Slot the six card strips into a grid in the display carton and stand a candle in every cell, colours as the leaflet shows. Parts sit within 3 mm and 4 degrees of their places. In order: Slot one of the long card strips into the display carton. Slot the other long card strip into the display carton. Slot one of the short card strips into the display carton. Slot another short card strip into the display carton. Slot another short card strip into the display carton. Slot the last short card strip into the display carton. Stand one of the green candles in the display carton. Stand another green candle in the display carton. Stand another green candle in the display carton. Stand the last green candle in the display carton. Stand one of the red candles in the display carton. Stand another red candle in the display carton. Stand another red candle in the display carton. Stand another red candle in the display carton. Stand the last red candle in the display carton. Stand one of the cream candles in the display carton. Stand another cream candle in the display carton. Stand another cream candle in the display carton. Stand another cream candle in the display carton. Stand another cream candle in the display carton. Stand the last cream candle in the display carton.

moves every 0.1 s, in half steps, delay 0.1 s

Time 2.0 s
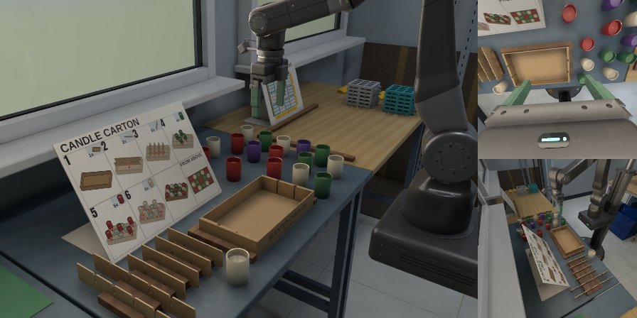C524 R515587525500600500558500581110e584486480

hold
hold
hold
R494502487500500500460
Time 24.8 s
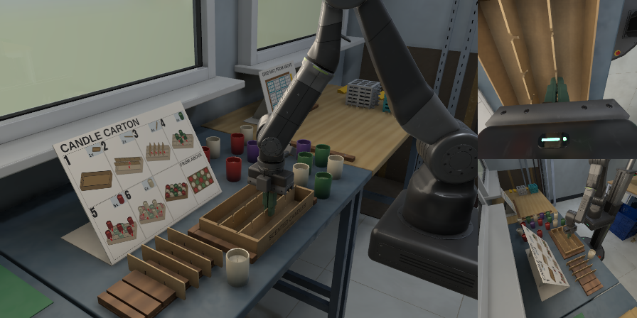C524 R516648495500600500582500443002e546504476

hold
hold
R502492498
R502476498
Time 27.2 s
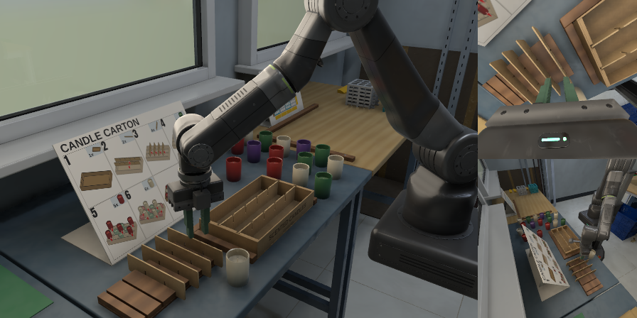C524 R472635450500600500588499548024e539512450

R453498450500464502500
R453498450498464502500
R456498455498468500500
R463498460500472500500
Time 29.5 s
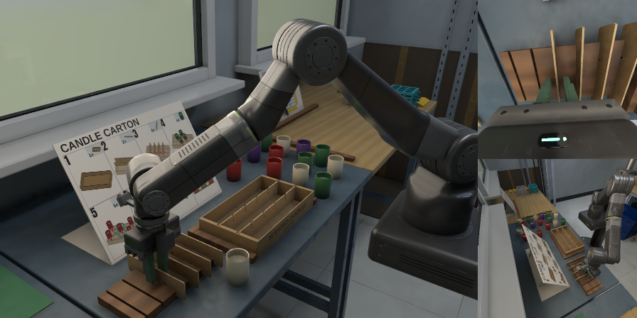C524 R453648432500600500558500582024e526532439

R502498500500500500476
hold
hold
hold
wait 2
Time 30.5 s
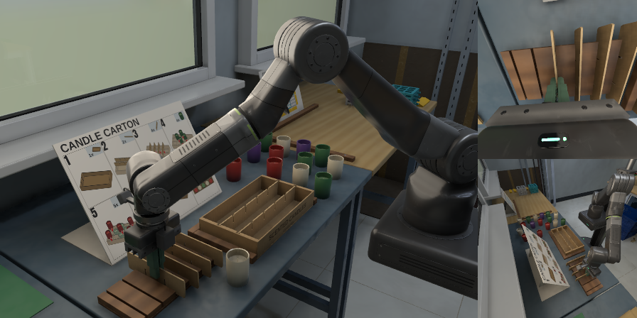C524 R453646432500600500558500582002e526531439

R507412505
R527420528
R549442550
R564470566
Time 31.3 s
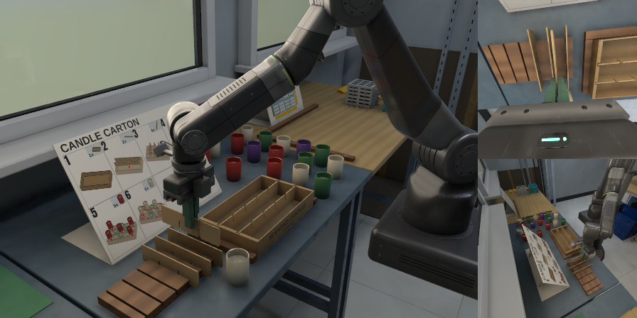C524 R472628452500600500558500582002e542510451

R576502578500498500500
R574502578
R573500576
R566500568
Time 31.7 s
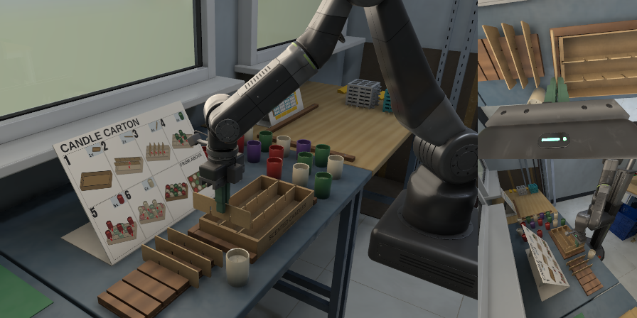C524 R488629469499600499557501582002e549502460

R556500556
R539500538
R524500523
R512500511
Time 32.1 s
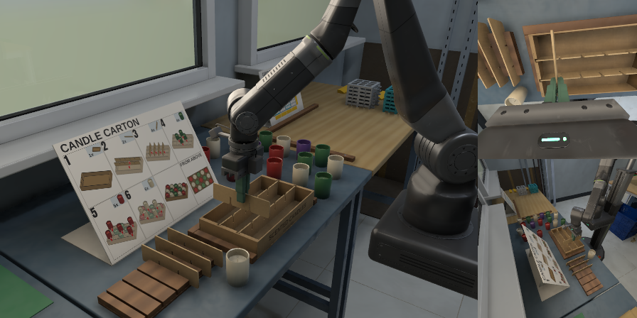C524 R498629480499600500557501582002e555498466

hold
hold
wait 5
R502514502
R502528502
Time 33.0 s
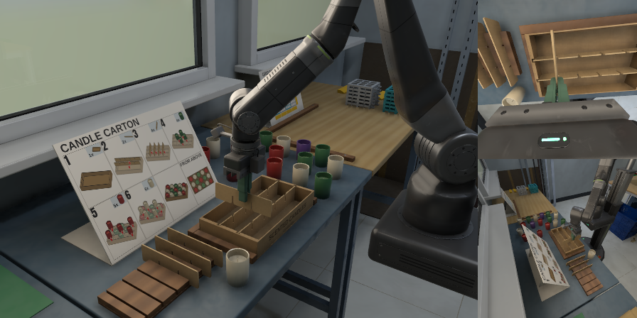C524 R499629480500600500557500582002e555498467

R502532502
R502528500
R504524501
R504522501
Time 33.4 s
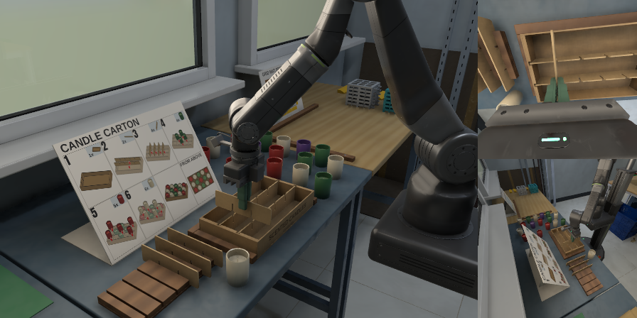C524 R499636481500600500557500582002e550501466

R502526500
R502532500
R502534500
R502536500
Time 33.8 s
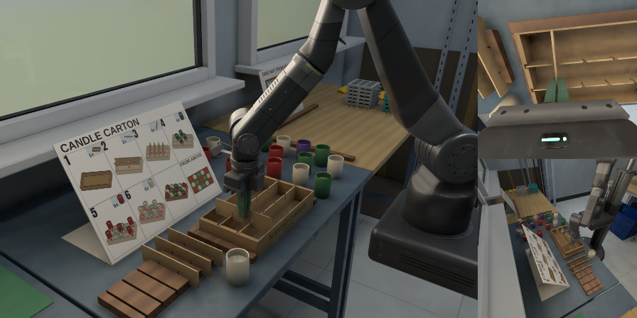C524 R499642481500600500557500582002e546504466

R502528500
R504518501
R502508500
hold
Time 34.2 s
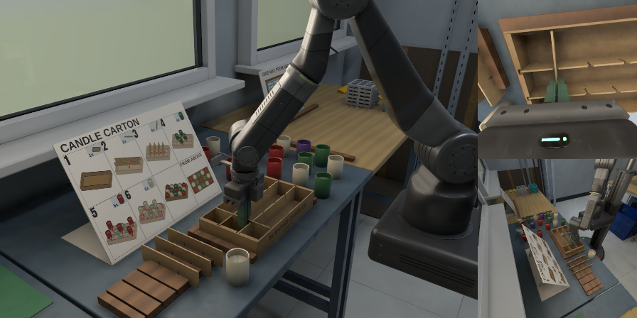C524 R499649481500600500557500582002e541508466

hold
hold
R502500500500500500522
hold
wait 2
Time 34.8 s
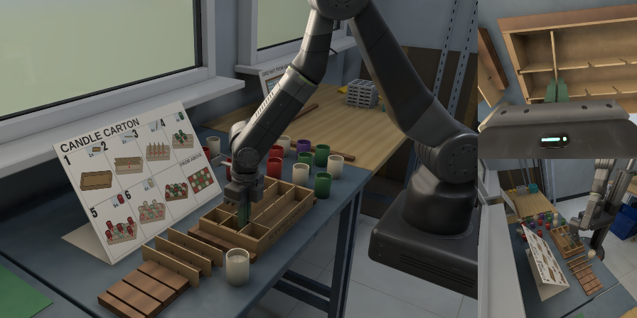C524 R499649481500600500557500582004e541508466

hold
hold
R504494501
R504484501
R500468498
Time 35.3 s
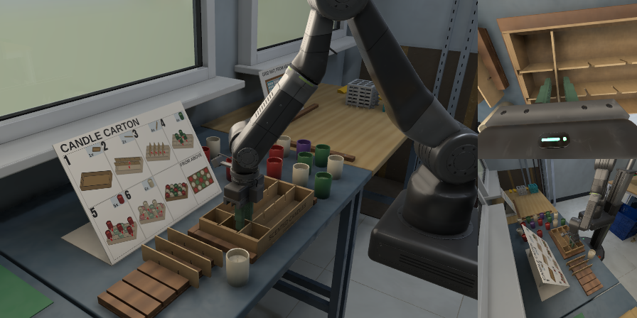C524 R499648481500600500557500582024e541508466

R493446493
R483432480
R461450458
R441478439
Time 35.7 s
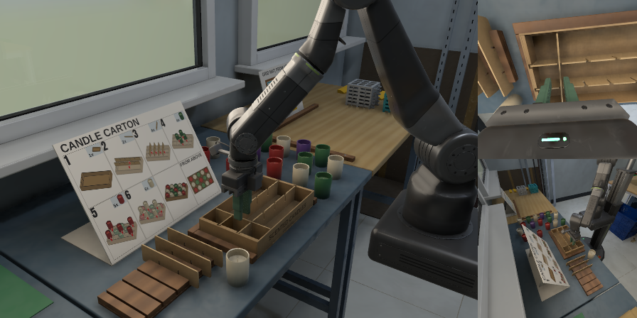C524 R497638479500600500557500582024e548503465

R430494431
R430496429
R430496429
R432496430
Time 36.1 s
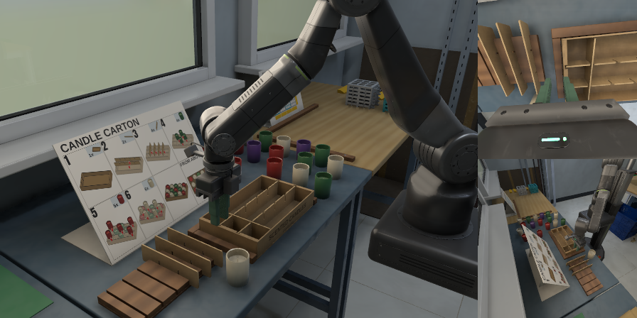C524 R483635464500600500557500582024e544507458

R432498432
R434496432
R443496440
R454496452
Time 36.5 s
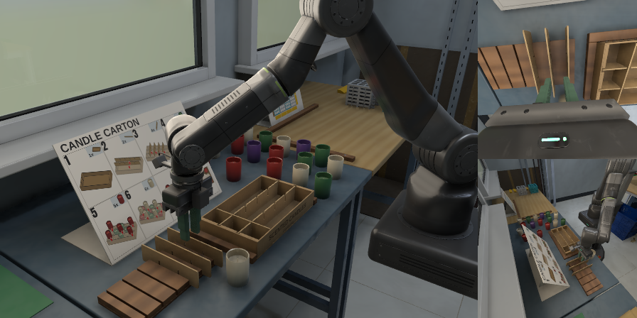C524 R467635449500600500557500582024e537515450

R470498468
R483498482
R493498493
hold
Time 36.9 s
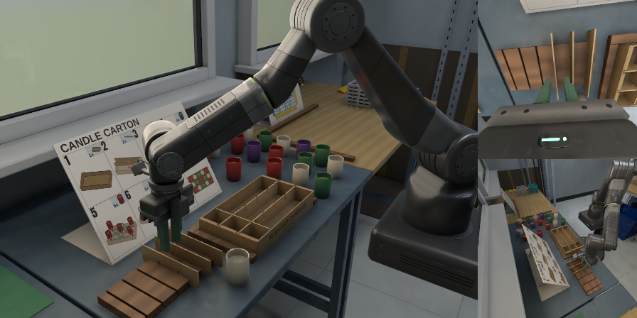C524 R459635441500600500557500582024e533520446

hold
hold
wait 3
R502514500
R502532500500502500500
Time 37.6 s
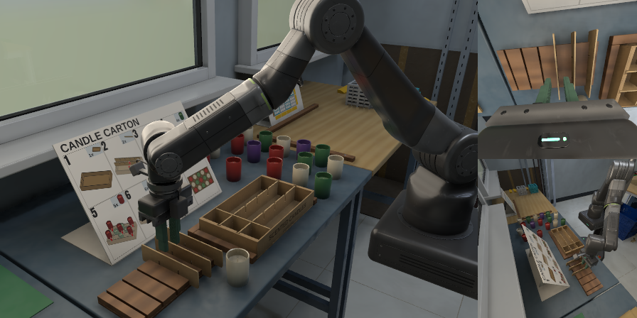C524 R459635441500600500557500582024e533520446

R504546501
R504548499
R502542498
R502528500
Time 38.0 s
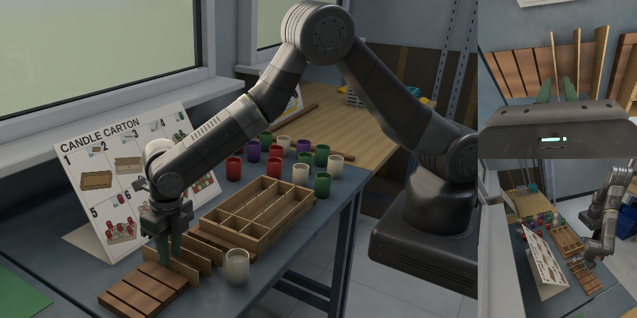C524 R459646441500600500558500582024e528526444

R502512500
R502502500
R502498500
R502498500500500500476
hold
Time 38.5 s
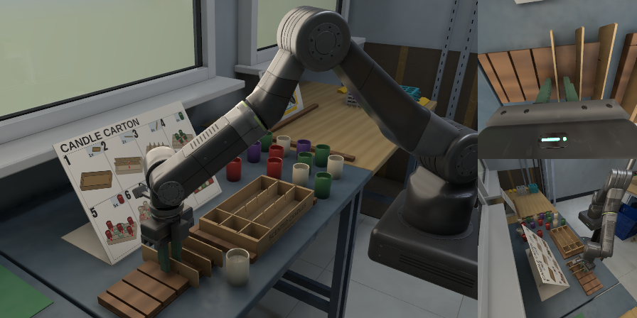C524 R459648441500600500558500582024e528527444

hold
hold
hold
hold
R504494501
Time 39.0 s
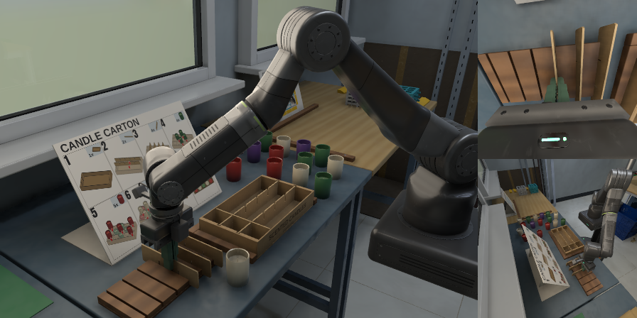C524 R459648441500600500558500582002e528527444

R504480501
R502460500
R504432503
R509410508
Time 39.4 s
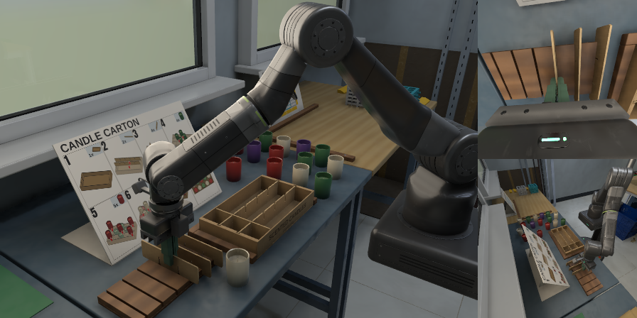C524 R459644441500600500558500582002e529524444

R531420531
R554446556
R567474572
R574494578
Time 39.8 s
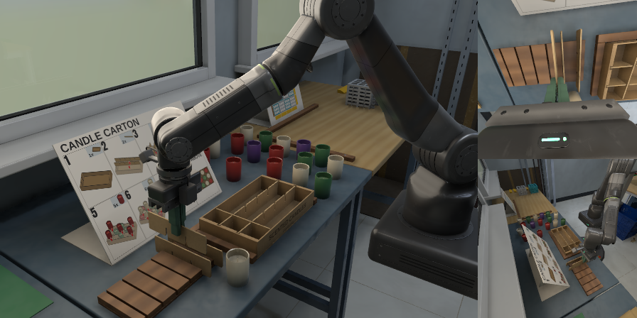C524 R465628447500600500558500582002e539513450

R578502581
R578502581
R578502581
R578502581
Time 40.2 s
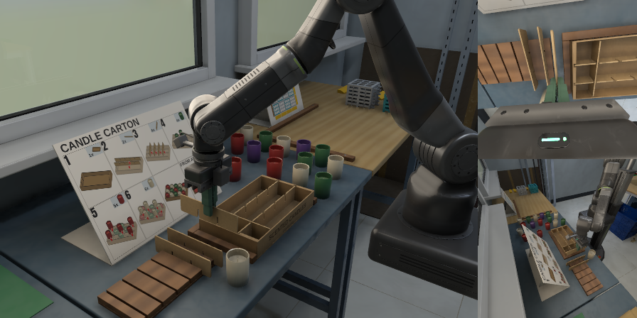C524 R481628464500600500558500582002e547504459

R578500581
R576500580
R569502573
R557502560
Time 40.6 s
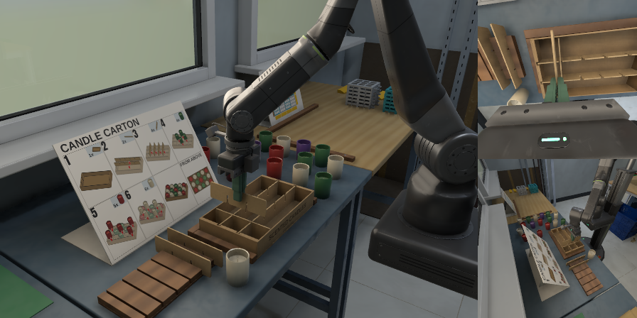C524 R498628482500600500558500582002e555498467

R541500541
R526500525
R512500511
R505498503
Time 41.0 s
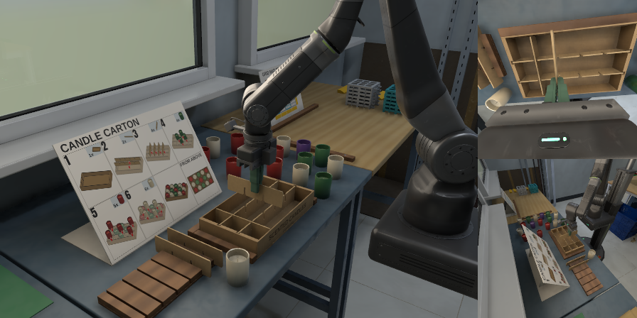C524 R507629492500600500558500582002e559496472

R502498500500498500500
hold
hold
hold
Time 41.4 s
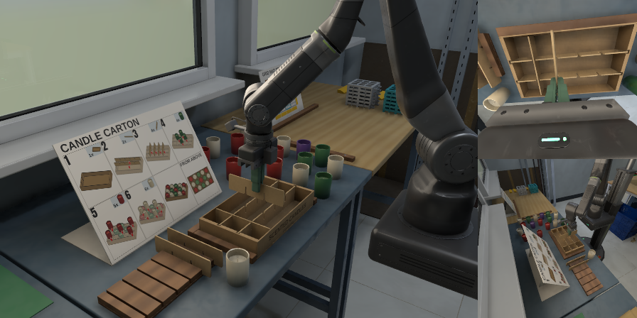C524 R508629492500600500557500582002e559496473

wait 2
R502512500
R502526500
R500532500
R500530500
R502526500
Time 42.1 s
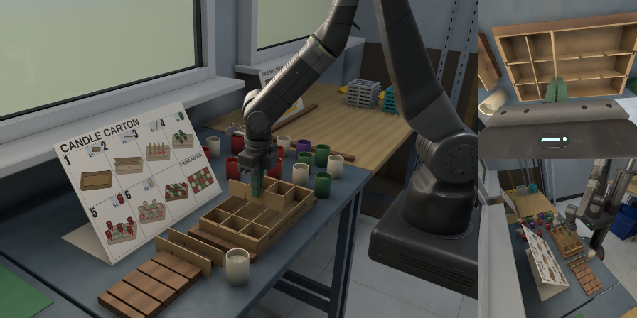C524 R507634492500600500557500582002e555498473

R504524501
R502526500
R502530500
R502534500
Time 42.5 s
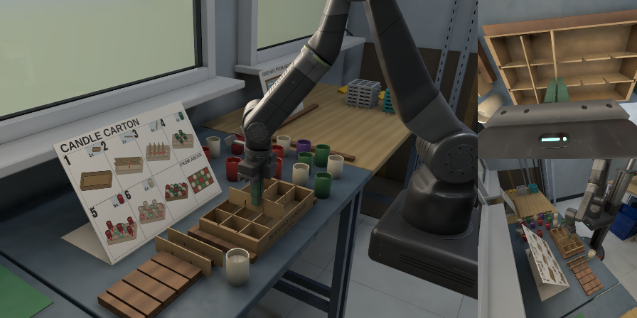C524 R507640492500600500557500582002e550501473

R502536500
R502528500
R502518500
R502508500
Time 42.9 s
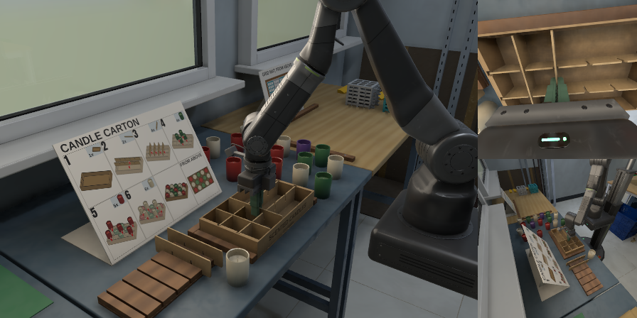C524 R507647492500600500557500582002e544506474

hold
hold
R502498500500500500522
hold
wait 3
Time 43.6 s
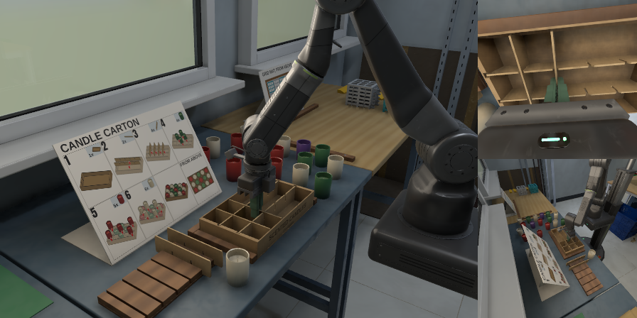C524 R507648493500600500557500582002e543506474

hold
R502496500
R502484500
R500466498
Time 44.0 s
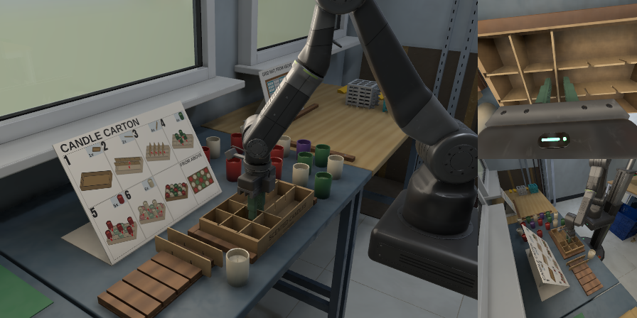C524 R507648493500600500557500582024e543506474

R492444488
R478432475
R458452453
R437480435
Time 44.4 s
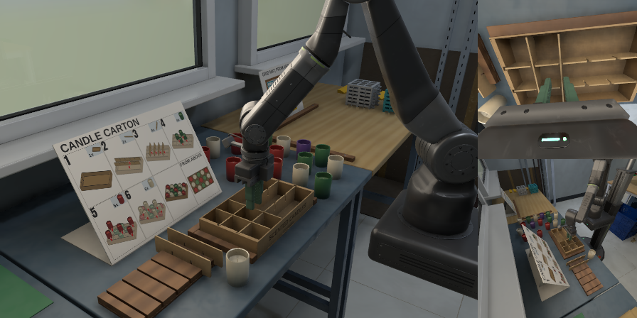C524 R505638490500600500557500582024e551501472

R429496425
R427498424
R429498425
R429496427
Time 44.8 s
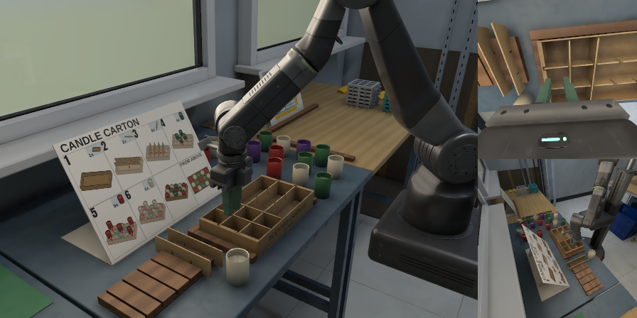C524 R490635474501600500557499582024e546504463

R431496427
R433498428
R441498435
R451496448
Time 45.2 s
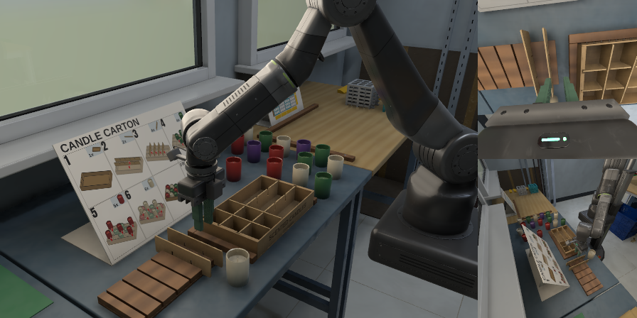C524 R474635458501600500557499582024e540511454

R466496465500502502500
R480498480
R491498492
R500498498
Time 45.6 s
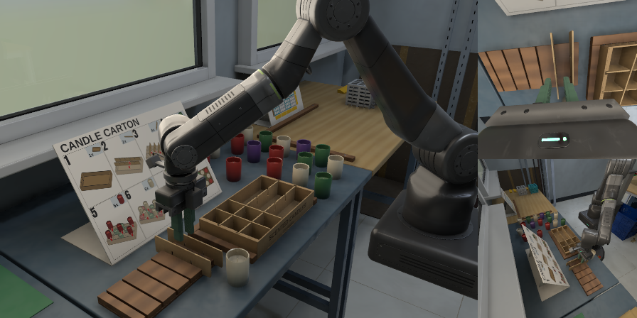C524 R465634450500600500558500582024e536515450

hold
hold
hold
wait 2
R502516500
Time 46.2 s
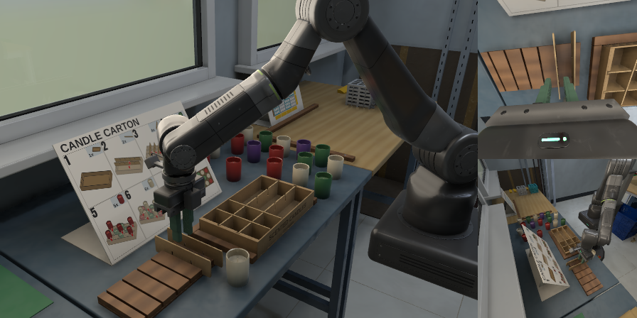C524 R465634449500600500558500582024e536515450

R502534500
R502546500500498500500
R504548501
R504540501
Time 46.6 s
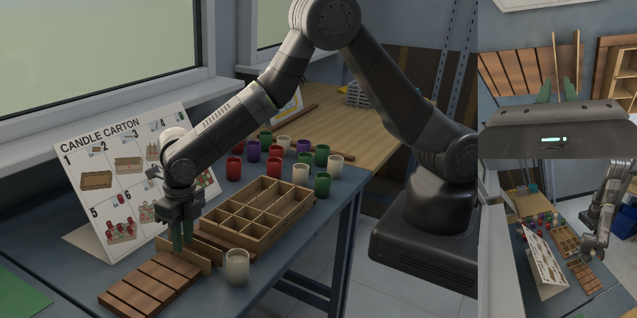C524 R465643449500600500557500582024e533519449

R502528500
R502512500
R502502500
hold
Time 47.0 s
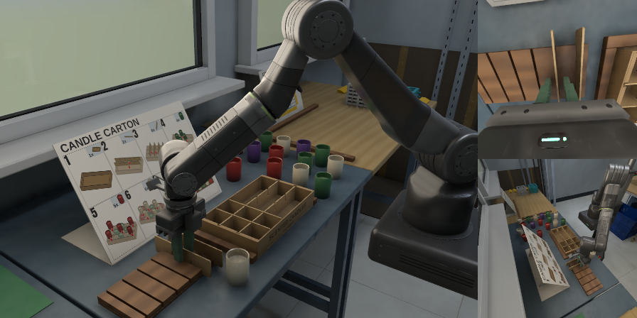C524 R465648449500600500557500582024e530523448

R502498500500500500476
hold
hold
hold
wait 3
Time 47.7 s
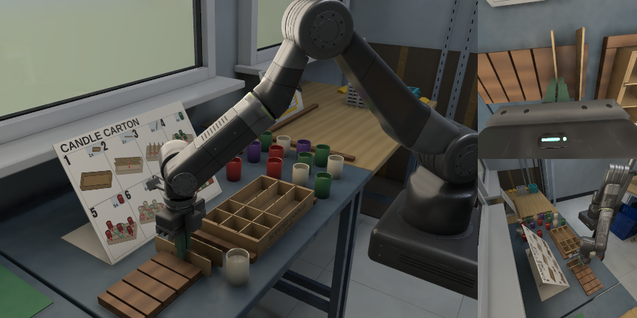C524 R465648449500600500557500582002e530523448

hold
R504490501
R504476501
R502452500
R502424500
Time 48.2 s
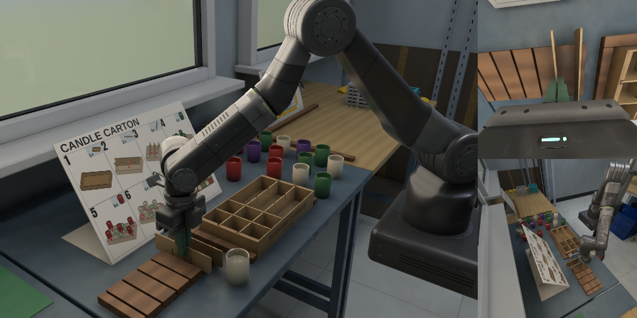C524 R465645449500600500557500582002e531521449

R514416513
R532426535
R550452555
R564480568
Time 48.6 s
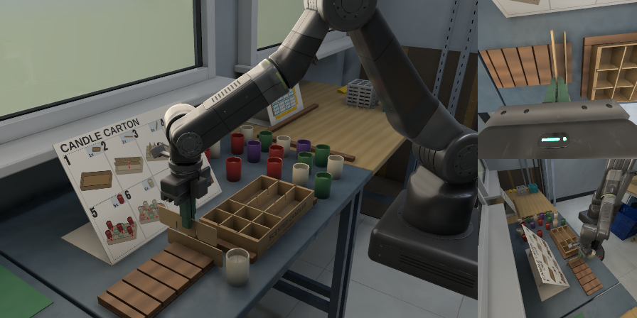C524 R471628456500600500557500582002e542509454

R569496575
R571500575
R573502576
R572502577
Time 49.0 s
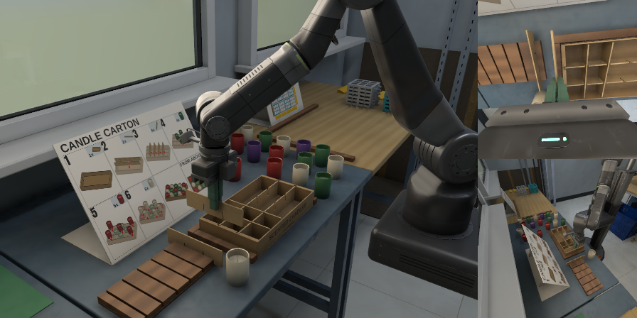C524 R484628470500600500557500582002e548503460

R572502577
R571500575
R571500575
R571502575
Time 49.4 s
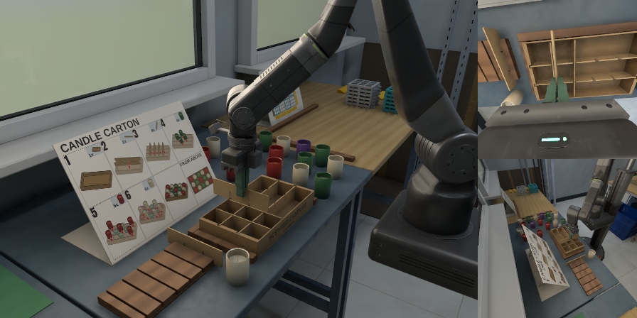C524 R500628487500600500557500582002e555498469

R566502570
R555500560
R542500545
R529500530
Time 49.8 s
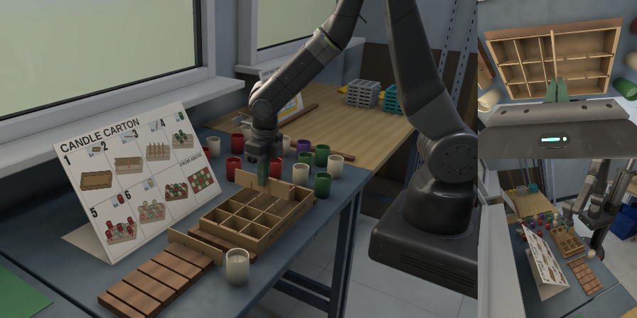C524 R513629501500600500557500582002e560495477

R515500515
R507500505
hold
hold
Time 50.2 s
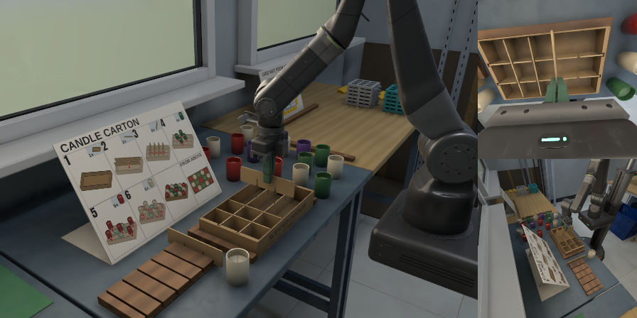C524 R515629505500600500557500582002e562494479

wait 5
R502512498
R500526498
R500532498
R502528500
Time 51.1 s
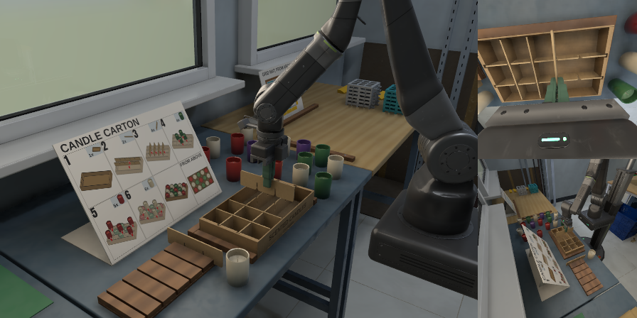C524 R515633504500600500557500582002e559496479

R502526500
R502524500
R502526498
R502530498
